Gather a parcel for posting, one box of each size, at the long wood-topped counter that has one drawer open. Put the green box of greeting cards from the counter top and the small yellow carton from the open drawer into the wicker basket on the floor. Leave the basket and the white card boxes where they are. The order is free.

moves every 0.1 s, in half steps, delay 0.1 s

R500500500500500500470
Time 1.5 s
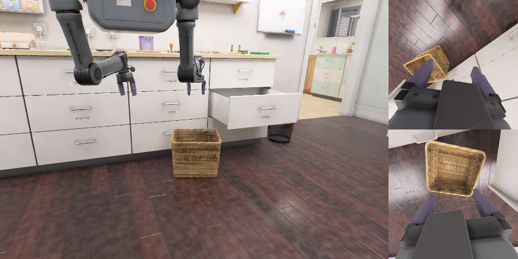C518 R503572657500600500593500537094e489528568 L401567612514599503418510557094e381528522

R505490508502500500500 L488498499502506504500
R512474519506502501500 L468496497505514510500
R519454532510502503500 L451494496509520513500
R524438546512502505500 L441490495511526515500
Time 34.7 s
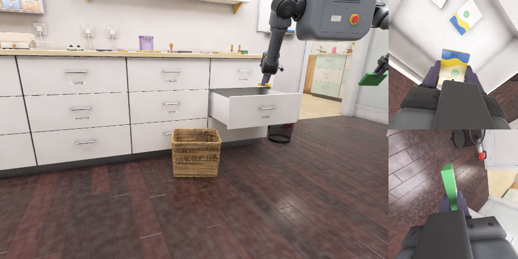C518 R798533658493581558490441580019e782488549 L635560715483598512558500581059e614520628

R432498552498476498500
R425498559498472500500
R423500559498470500500
R423500559498472500500
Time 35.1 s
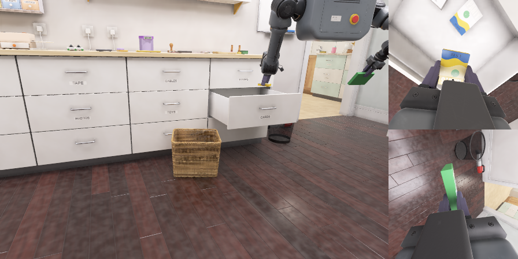C518 R783534670483582554475443578019e793488562 L634560715483598512558500581059e614520628

R423498559498472500500
R425498557498472498500
R430498552498474498500 L500500502500500498500
R445498541498480500500
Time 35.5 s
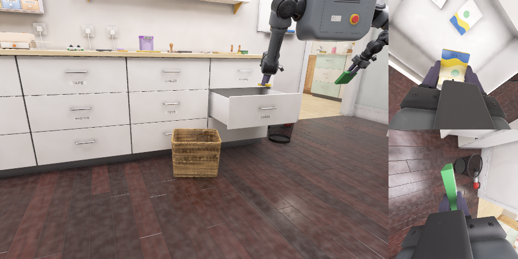C518 R766534683473584548458445572019e804485582 L634560716483598512558500581059e614520628

R462500529500486500500
R479500514500492500500
hold
hold
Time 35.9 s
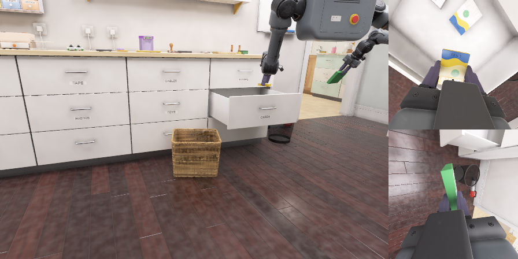C518 R759534688469584544451446568019e807483590 L635560716484598512558500581059e614520628

hold
hold
B501503503
B502509507
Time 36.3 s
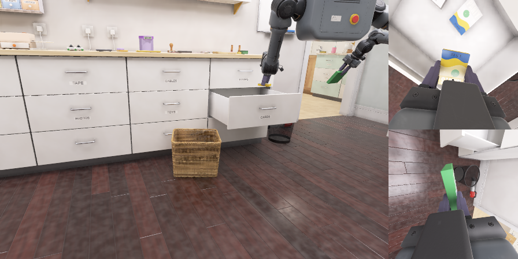C518 R759534689469584544451446568019e806483590 L634560715484598512558500581059e613520628

B502516513
B503522518
B504528523
B505534527
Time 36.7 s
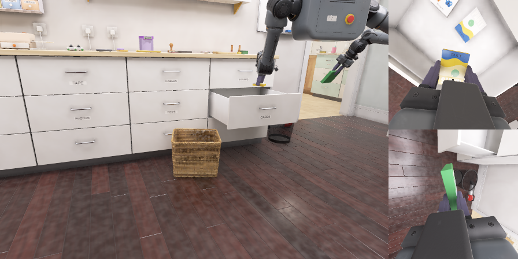C518 R744534693466584543447446566019e796483597 L618560713483598511554500584059e602520625

B506540532
B507545536
B507549540
B508554544
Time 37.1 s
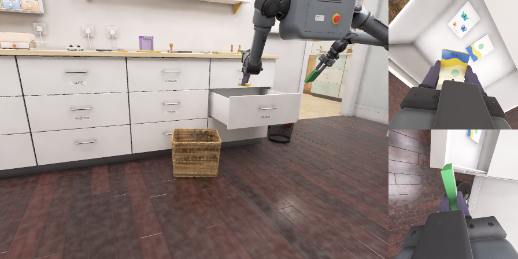C518 R712533701462584539441446559019e775483611 L584560707482598509544500590059e578520617

B508558547
B508561550
B508564552
B508567554
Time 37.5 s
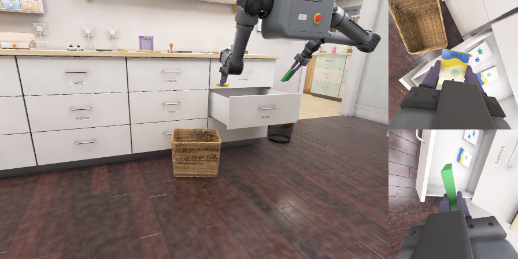C518 R667533705456584532432446550019e742483626 L540560692481598506530500595059e547520602

B509569556
B509570557
B509570557
B509570557
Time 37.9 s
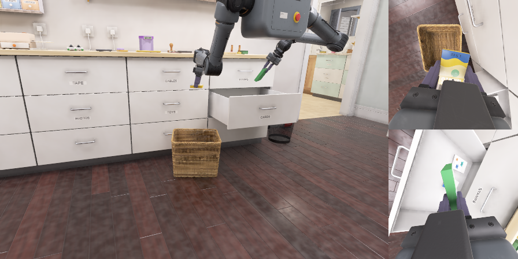C518 R614534701451584524425446537019e703483636 L491560666480598503513500599059e515520578

B508570557
B508569556
B509568555
B509566553
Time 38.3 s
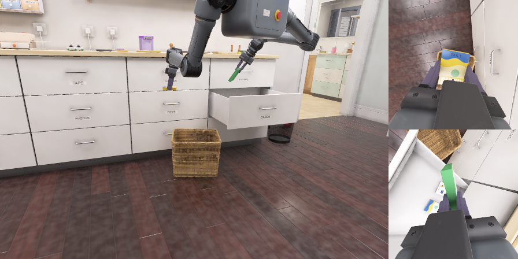C518 R564534688448584515419446523019e663483640 L449560632480598499495500600059e488520550

B508562551
B508559548
B507555545
B507551541
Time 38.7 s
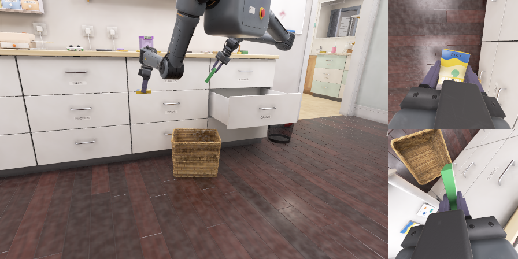C518 R523534670446584507417446511019e628483637 L418560597480598496480500598059e468520522

B507546537
B506541533
B505536529
B505530525
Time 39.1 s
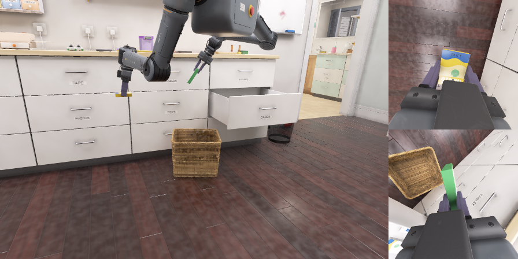C518 R496534653446584502416446502019e604483632 L399560570481598494470500595059e457520501

B504524520
B503517514
B502511509
hold
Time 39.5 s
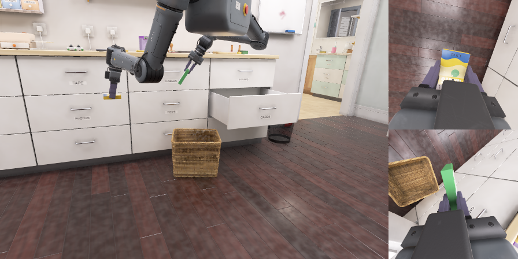C518 R485534645446584499416446498019e593483629 L392560557481598493466500594059e453520491

hold
hold
hold
hold
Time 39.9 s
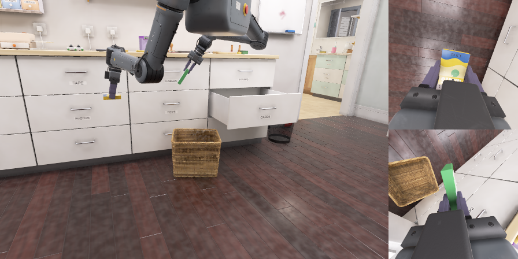C518 R485534646446584499416446498019e593483629 L393560558481598493466500594059e453520491

hold
hold
hold
hold
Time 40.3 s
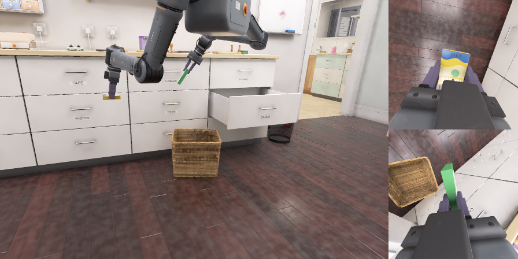C518 R485534646446584499416446498019e593483629 L392560558481598493465500594059e453520491

R500504500 L500504500
R500512500e500514500 L500512500e500514500
R500524500e500526500 L500524498e500526502
R500532500e500534500 L500534500e500536502
